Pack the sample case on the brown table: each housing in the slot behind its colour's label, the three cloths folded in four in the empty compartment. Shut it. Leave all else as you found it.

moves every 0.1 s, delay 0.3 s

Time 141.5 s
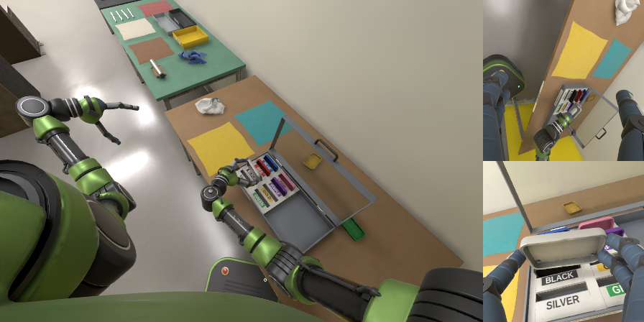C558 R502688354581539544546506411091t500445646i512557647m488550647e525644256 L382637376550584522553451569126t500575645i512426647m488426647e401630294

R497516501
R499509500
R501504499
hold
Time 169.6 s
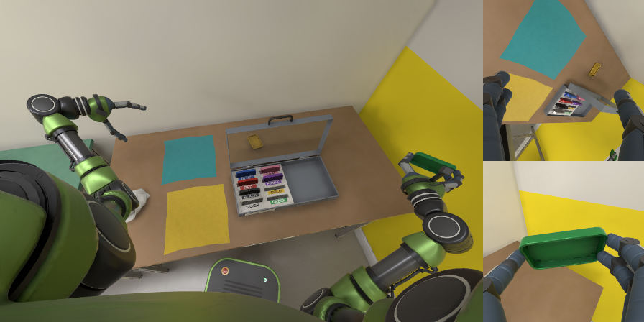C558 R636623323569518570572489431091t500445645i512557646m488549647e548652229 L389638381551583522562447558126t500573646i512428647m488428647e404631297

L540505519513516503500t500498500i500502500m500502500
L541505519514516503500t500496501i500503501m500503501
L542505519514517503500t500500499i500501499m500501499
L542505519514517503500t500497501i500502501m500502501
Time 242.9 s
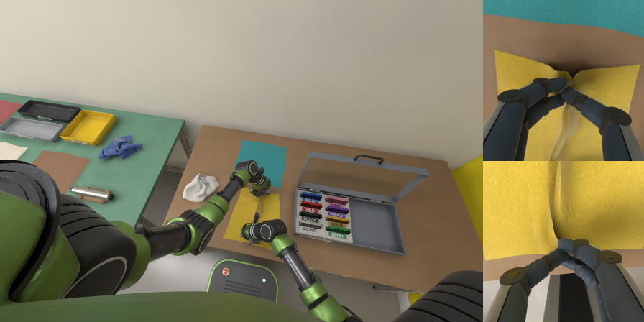C558 R505731291500600500598500479000t500496643i512503646m488503646e559650214 L516732346500600500598500479000t500506642i512494644m488495644e458646279

R499501503500500499500t500497500i500507500m500505500
R499502503m500501500
hold
R499503501
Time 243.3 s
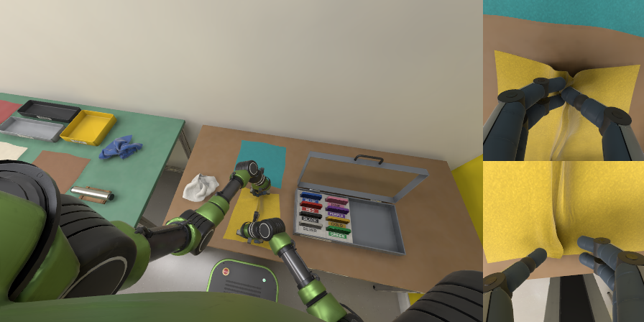C558 R504732292501600500598499479042t500469645i512528647m488529647e558650216 L516732346500600500598500479000t500506642i512494644m488495644e458646279

R500504501
R500506501t500501500i500499499m500499499
R500506500
R499506500
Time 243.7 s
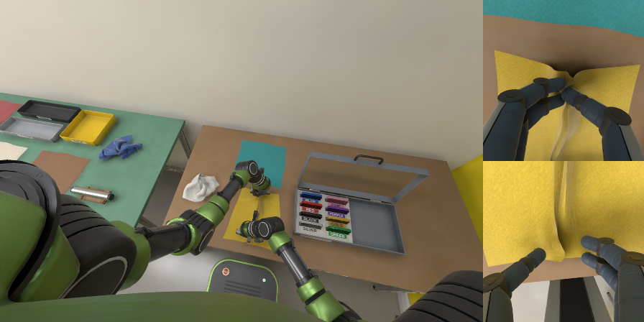C558 R504732293502600500598498479042t500470645i512529647m488529647e558650217 L516732346500600500598500479000t500506642i512494644m488495644e458646279

R499506500
R499505500
R500504499
hold
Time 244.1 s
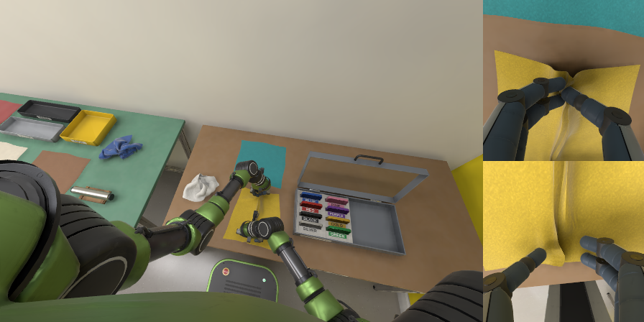C558 R504735294502600500598498479041t500470645i512528646m488528646e557651218 L516732346500600500598500479000t500506642i512494644m488495644e458646279

hold
hold
R500500499
R500502499
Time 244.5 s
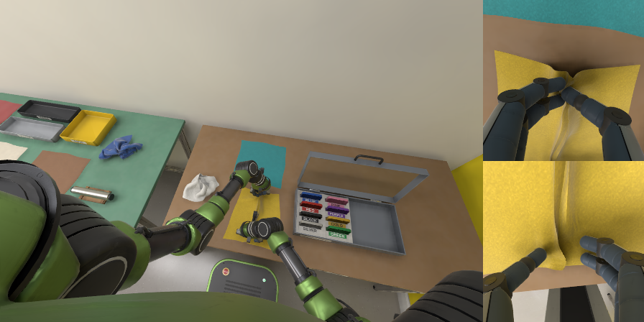C558 R504736294502600500598498479041t500470645i512528646m488528646e557651218 L516732346500600500598500479000t500506642i512494644m488495644e458646279

R499504499
R499504499
R499503500
R500503499
Rt500503501i500496500m500496500
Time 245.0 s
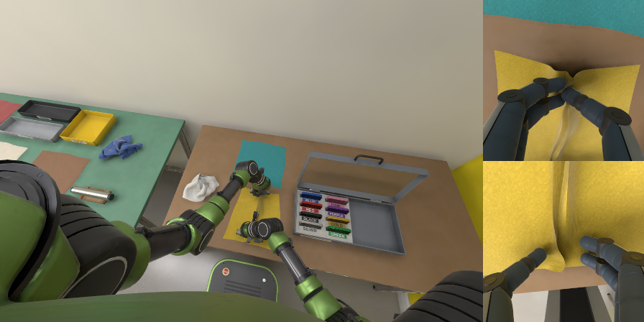C558 R504737294502600500598498479040t500471645i512528646m488528646e557651218 L516732346500600500598500479000t500506642i512494644m488495644e458646279

hold
R501502499t500504500i500496500m500496500
Rt500504500i500496500m500496500
Rt500504500i500496500m500496500
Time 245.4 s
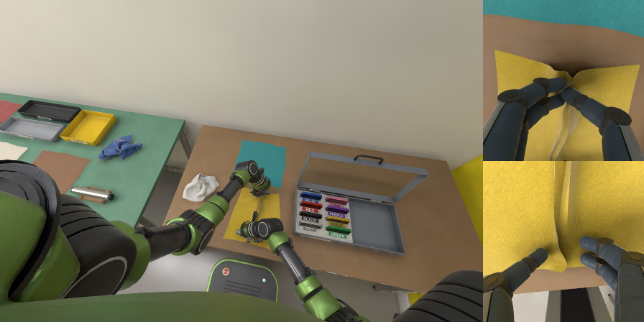C558 R503737294501600500598499479035t500473645i512526646m488526646e557651219 L516732346500600500598500479000t500506642i512494644m488495644e458646279

Ri500496500m500496500
Rt500503500i500496500m500496500
Rt500503500i500496500m500496500
Rt500503500i500496500m500496500
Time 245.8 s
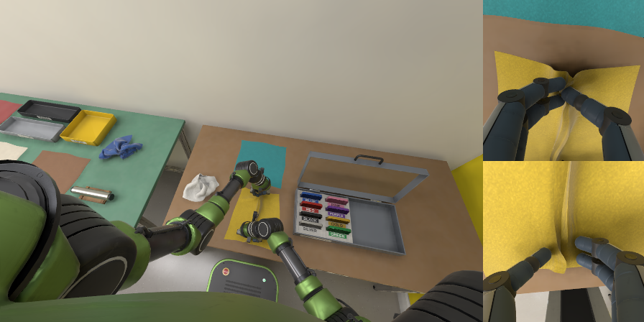C558 R504737294501600500598499479028t500477645i512522646m488522646e557651219 L516732346500600500598500479000t500506642i512494644m488495644e458646279

Rt500503501i500496501m500496501
Rt500503501i500496500m500496500
Rt500503501i500495500m500496500
Rt500504500i500495500m500495500
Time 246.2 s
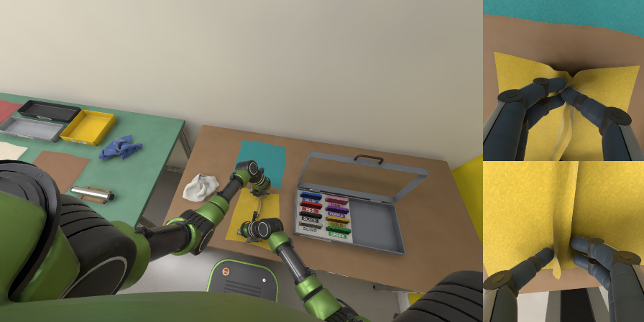C558 R504737294501600500598499479019t500481645i512517646m488517646e557651219 L516732346500600500598500479000t500506642i512494644m488495644e458646279

Rt500504500i500495500
Rt500504500i500495500m500495500
Rt500504501i500495500m500495500
Ri500495500m500495500
